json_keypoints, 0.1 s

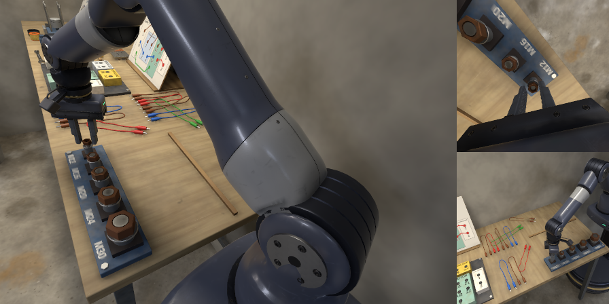R 633 109 70, 1 0 -100, 52 85 1, 27. Base. Camera 14 225 483, 55 -59 -59, -65 -75 15
{"arm": {"points": [632.0, 108.6, 190.2, 621.1, 88.7, 70.0, 645.8, 128.9, 70.4]}, "base": [0.0, 0.0, 0.000]}

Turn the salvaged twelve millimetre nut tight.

{"arm": {"points": [632.2, 108.8, 190.3, 621.5, 88.7, 70.1, 645.1, 129.5, 70.4]}}
